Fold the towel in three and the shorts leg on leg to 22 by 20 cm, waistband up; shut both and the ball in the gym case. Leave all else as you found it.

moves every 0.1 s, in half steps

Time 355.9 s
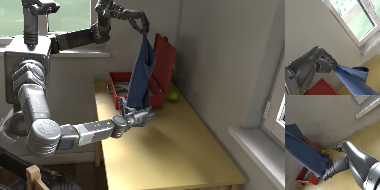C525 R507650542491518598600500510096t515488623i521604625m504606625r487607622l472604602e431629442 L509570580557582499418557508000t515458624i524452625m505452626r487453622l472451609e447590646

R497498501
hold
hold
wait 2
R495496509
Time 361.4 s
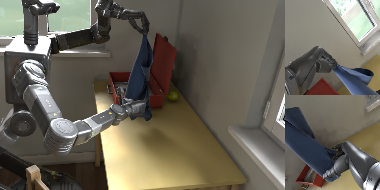C525 R504649564491519598600500509072t515492624i521602625m504555626r487556622l473560610e442632450 L509570580557582499418557508000t515458624i524452625m505452626r487453622l472451609e447590646

Rm500494499r500494500l500494500
Rm500495500r500494499l500494500
Rm500496500r500495499l500494500
Rt500505501i500499500m500501500r499515501l498507501
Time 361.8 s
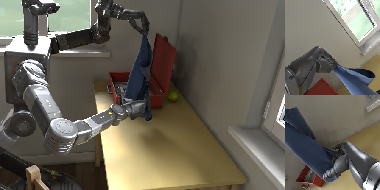C525 R504649564491519598600500509069t515492624i521602625m504549625r487549622l472553610e442632450 L509570580557582499418557508000t515458624i524452625m505452626r487453622l472451609e447590646

Rt500514502i500495501m500499498r500523500l500522499
Rt500505500i500498500m500498500r500497500l499504500
Rt500502499i500502499r501493499l502491499
Rt500499499i500505498r501493499l502491499
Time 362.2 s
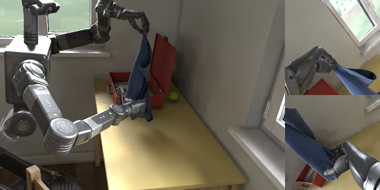C525 R504649564491519598600500509056t515500625i521595627m504547625r487555622l470559610e442632450 L509570580557582499418557508000t515458624i524452625m505452626r487453622l472451609e447590646

Rt500503499r501496499l502493499
Rt500505500r500495500l501494500
Rt500506500
Rt500507500i500509497r500495500
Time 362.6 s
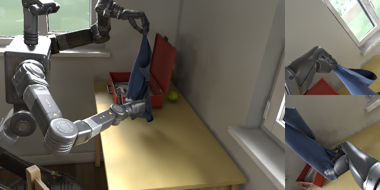C525 R504649564491519598600500509051t515504624i521595627m504547625r487551622l472550610e442632450 L509570580557582499418557508000t515458624i524452625m505452626r487453622l472451609e447590646

Rt500508500
Rt500510500
Rt500511500
Rt500510500
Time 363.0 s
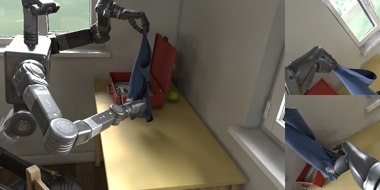C525 R504649564491519598600500509042t515516624i521600626m504547625r487547622l473549610e442632450 L509570580557582499418557508000t515458624i524452625m505452626r487453622l472451609e447590646

Rt500509500
Rt500508500
Rt500507500
Rt500507500
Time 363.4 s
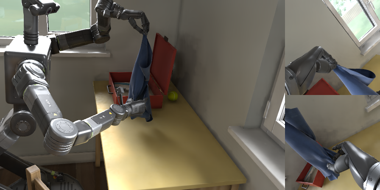C525 R504649564491519598600500509032t515526624i521600626m504547625r487547622l473549610e442632450 L509570580557582499418557508000t515458624i524452625m505452626r487453622l472451609e447590646

Rt500507500
Rt500506500
Rt500506500
Rt500506500
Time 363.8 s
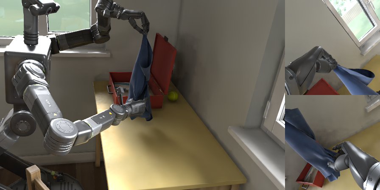C525 R504649564491519598600500509025t515533625i521600626m504547625r487547622l473549610e442632450 L509570580557582499418557508000t515458624i524452625m505452626r487453622l472451609e447590646

Rt500506500
Rt500507500
Rt500508499
Rt500509499
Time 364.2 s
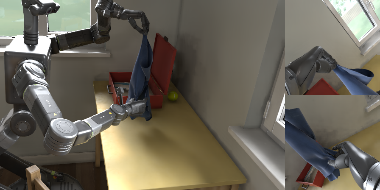C525 R504649564491519598600500509022t515537626i521600626m504549626r487547622l473549610e442632450 L509570580557582499418557508000t515458624i524452625m505452626r487453622l472451609e447590646

Rt500509499
Rt500511496i501500500m501495498r500520500l498513501
Rt501520491i500494501m501492496r500522500l500522500
Rt502528486i500489502m501489494
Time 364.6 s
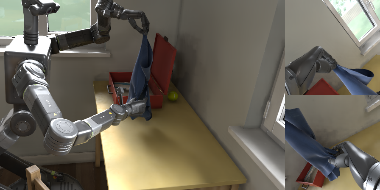C525 R504649564491519598600500509013t518545624i521596627m504551627r487563622l471561610e442632450 L509570580557582499418557508000t515458624i524452625m505452626r487453622l472451609e447590646

hold
Rt499514493i500498500
Rt498504499
Rt498502499m501497499
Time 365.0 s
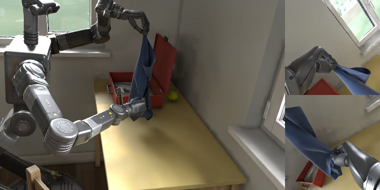C525 R504649564491519598600500509000t520563616i521585629m504543623r487569622l473571610e442632450 L509570580557582499418557508000t515458624i524452625m505452626r487453622l472451609e447590646

hold
hold
hold
hold
